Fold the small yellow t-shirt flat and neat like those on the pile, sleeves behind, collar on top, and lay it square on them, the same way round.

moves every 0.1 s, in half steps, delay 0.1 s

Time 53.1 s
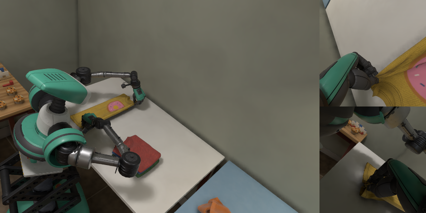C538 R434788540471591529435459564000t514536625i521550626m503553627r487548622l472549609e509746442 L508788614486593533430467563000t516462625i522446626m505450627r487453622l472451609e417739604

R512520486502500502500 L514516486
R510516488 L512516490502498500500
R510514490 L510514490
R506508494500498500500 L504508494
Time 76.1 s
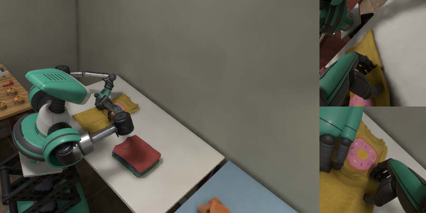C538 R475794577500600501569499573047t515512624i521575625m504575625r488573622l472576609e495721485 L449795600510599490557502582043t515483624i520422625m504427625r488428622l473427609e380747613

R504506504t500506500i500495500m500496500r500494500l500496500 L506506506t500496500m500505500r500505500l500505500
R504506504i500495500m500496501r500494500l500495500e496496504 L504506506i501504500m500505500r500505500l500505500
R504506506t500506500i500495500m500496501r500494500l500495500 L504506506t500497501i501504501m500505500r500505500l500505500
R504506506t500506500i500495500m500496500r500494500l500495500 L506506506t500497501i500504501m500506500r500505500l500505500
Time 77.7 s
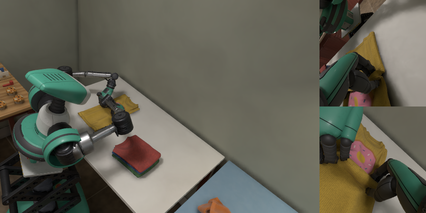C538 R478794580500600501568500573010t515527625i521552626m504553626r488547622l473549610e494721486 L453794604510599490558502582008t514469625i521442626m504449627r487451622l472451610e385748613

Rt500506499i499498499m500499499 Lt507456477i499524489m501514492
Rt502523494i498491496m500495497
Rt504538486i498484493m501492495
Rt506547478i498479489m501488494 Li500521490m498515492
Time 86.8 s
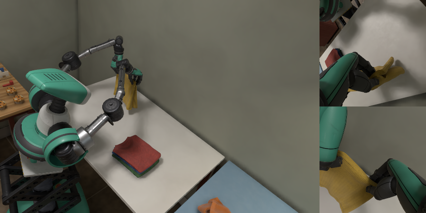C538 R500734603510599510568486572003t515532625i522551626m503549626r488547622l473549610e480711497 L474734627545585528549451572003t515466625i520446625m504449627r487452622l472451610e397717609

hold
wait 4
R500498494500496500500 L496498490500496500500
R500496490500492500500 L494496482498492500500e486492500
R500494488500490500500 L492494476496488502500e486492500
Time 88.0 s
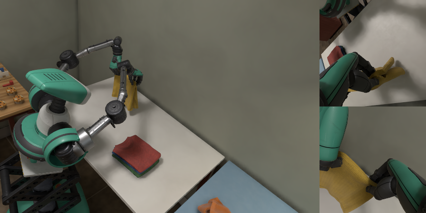C538 R500733600509599511560486578003t516532625i522551626m503549626r488547622l473549610e484711492 L471733621541586530542453578003t515466625i520446625m504449627r487452622l472451610e394716609

R500496484500484500500 L490494466496484502500
R500496482500484500500 L490494464494484502500
R500494482500482502500 L490494462494482502500
R498496482500482502500 L490494460494480502500
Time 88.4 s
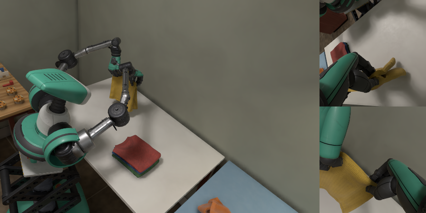C538 R500732597508599512551486585003t516532625i522551626m503549626r488547622l473549610e489710487 L469732614535588532533456584003t514466625i520446625m504449627r487452622l472451610e391716609

R498496482500482500500 L490496460496480502500
R498496480500480500500 L490496458494480502500
R498496480500480500500 L490496458494480502500
R498496480498480500500 L490496458492480502500
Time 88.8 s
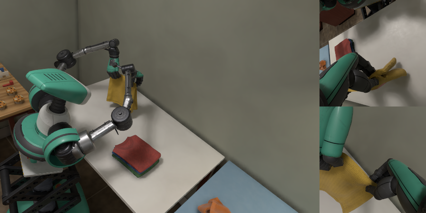C538 R499731593506599513539486591003t517532625i522551626m503549626r488547622l473549610e493712483 L467731605529590533521460589003t514466625i520446625m504449627r487452622l472451610e389716610

R496498480498478502500 L490496456492478502500
R496498480500476502500 L490496454490478500500
R498498480500478500500 L492498454490478500500
R496498480498478500500 L492498454490478500500e486492498
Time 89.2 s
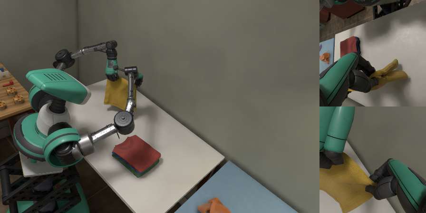C538 R499731589503599513523486596003t517532625i522551626m503549626r488547622l473549610e497715479 L464731596523592532507465594003t513466625i520447625m504449627r487452622l472451610e386717610

R496498480498478500500 L492496456492478500500e486492498
R494498480500476500500 L494498456492478500500
R494498480500478502500 L494498456490478500500
R494500482498478502500 L496498458490478502500
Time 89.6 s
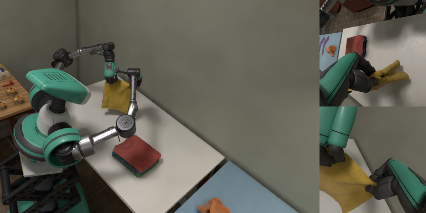C538 R497731584501599513507487599002t518533625i522551626m503549626r488547622l473549610e499717476 L462731586517594530491471595003t513466625i520447625m504449627r487452622l472451610e384716610

R494498486498478500500 L496498460492480500500
R494498488498478500500i496473486e502504494 L498498462492480500500
R494498490498478500500m503487493 L498498464492478498500
R492498490498478500500 L498498466492476498500
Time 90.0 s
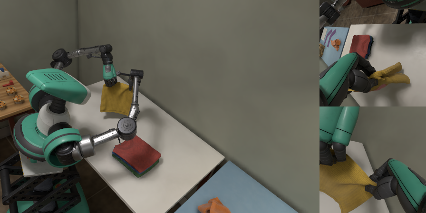C538 R496731581499599512491488599002t519533625i522552626m503548626r488547622l473549610e500719474 L461731578512596526477477594003t512466625i520447625m504448627r487452622l472451610e382716610

R492500492500476500500 L500498468490476498500
R492500494500476500500 L502500470490478496500
R492502496498478500500 L502500470492478496500
R492500498498480500500 L500500474492480498500
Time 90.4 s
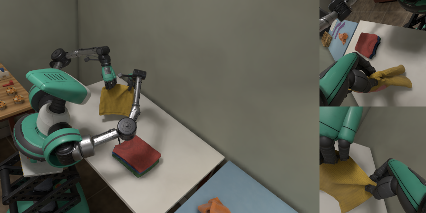C538 R495731580497599511474488596002t520533625i522552626m503548626r488547622l473549610e500721476 L461731570509597522460483590003t511466625i520447625m504448627r487452622l472451610e380716610

R494500496498480500500 L502500476492480498500
R494500496500480500500 L502500478494482498500
R494500498500482500500 L502500478494484498500
R494500498498484500500 L502498480494486498500
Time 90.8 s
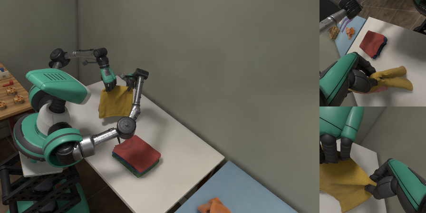C538 R493731579496599510461489592002t520533625i522552626m503547626r488547622l473549610e499722479 L461731566507598519448488585003t510466625i520447625m504448627r487452622l472451610e379716610

R496498500498488500500 L502498484496488498500
R496498500500492500500 L502500490498492498500
L500500496
hold
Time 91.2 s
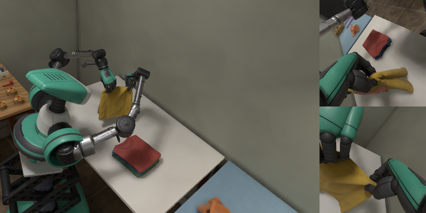C538 R492731579495599509451490587001t521533625i522552626m503547626r488547622l473549610e498722481 L462731562507598516440491580003t510466624i520447625m504448628r487451622l472451610e379716610

hold
R500500500
hold
hold
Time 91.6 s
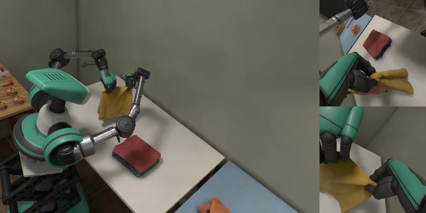C538 R492731579495599509451489587001t521533625i522552626m503547626r488547622l473549610e498722481 L462731562507598516440491579003t510466624i520447625m504448628r487451622l472451610e378716610

B500498502
B499491507
B497481514
B495471521
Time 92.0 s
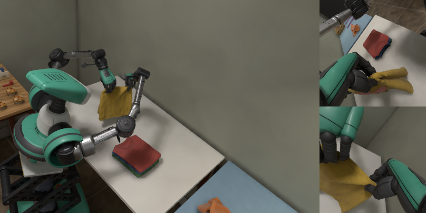C538 R492731579495599509450490586001t521533625i522552626m503547626r488547622l473549610e498722481 L461731562507599516439492579003t510466624i520447625m504448628r487451622l472451610e378716609

B494462527
B493454533
B493448538
B492444541
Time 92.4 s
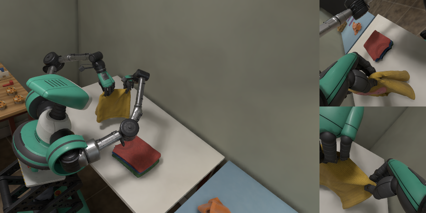C538 R490731572494599509444490582001t521533625i522552626m503547626r488547622l473549610e504722475 L461731552506598516433492574003t509466624i520447625m504448628r487451622l472451610e374716593

B492440544
B492438545
B492438545
B492441543
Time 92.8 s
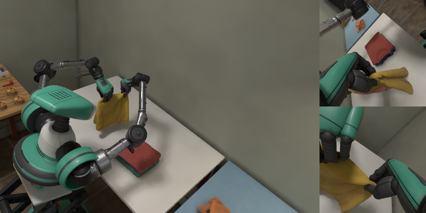C538 R487731560493599508434490574001t521533625i522552626m503547625r488547622l473549610e514722466 L461731537504598517424492565003t509466624i520448625m504448628r487451623l472451610e370716566

B493444541
B493450538
B494456533
B495464526
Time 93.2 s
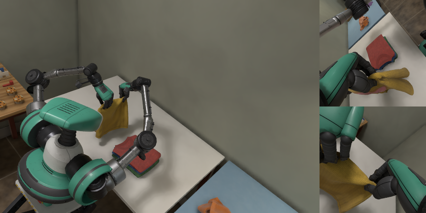C538 R487731549492599507425489565001t522533625i522552626m503546625r488547622l473549610e525722459 L464731523501598518417491555003t508466624i520448625m504448628r487451623l472451610e369716541

B496473520
B497483513
B498492506
hold
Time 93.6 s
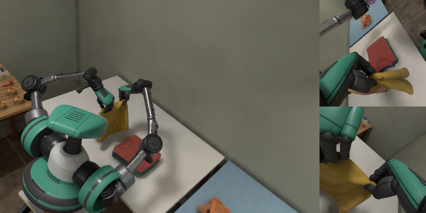C538 R488731543491599507421489561001t522533625i522552626m503546625r488547622l473549610e531722456 L466731515500598518414491550003t508466624i520448625m504448628r487450623l472451610e370716528

hold
hold
hold
hold
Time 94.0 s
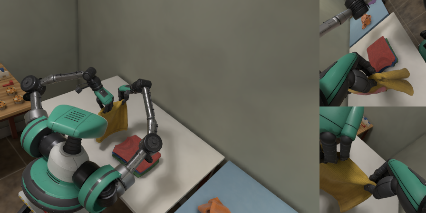C538 R487731544492599506421490560001t522533625i522552626m503546625r488547622l473549610e531722456 L465731516500598517414492549003t508466624i520448625m504448628r487450623l472451610e370716527

hold
hold
hold
hold
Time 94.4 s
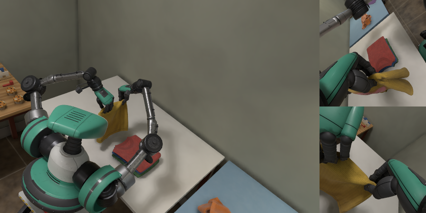C538 R487731543492599506421489560001t522533625i522552626m503546625r488547622l473549610e531722456 L466731516500598517414491549003t508466624i520448625m504448628r487450623l472451610e370716527

hold
hold
hold
hold
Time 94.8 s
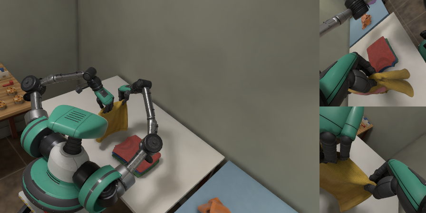C538 R487731543492599506421489560001t522533625i522552626m503546625r488547622l473549610e531722456 L466731516500598517414491549003t508466624i520448625m504448628r487450623l472451610e370716527

hold
hold
hold
hold
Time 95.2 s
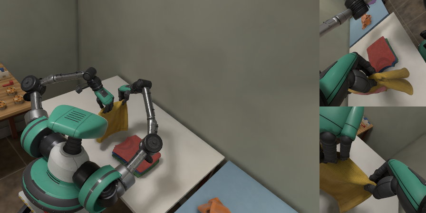C538 R487731544492599506421489560001t522533625i522552626m503546625r488547622l473549610e531722456 L466731516500598517414491549003t508466624i520448625m504448628r487450623l472451610e370716527

hold
hold
hold
R504506498 L506506500
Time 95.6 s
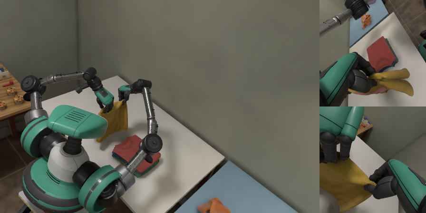C538 R487731544492599506421489560001t522533625i522552626m503546625r488547622l473549610e531722456 L466731516500598517414491549003t508466624i520448625m504448628r487450623l472451610e370716527

R510512496 L510512500
R516518496 L514518498
R518518494502502502500 L518518496502502502500
R520518492 L520518496
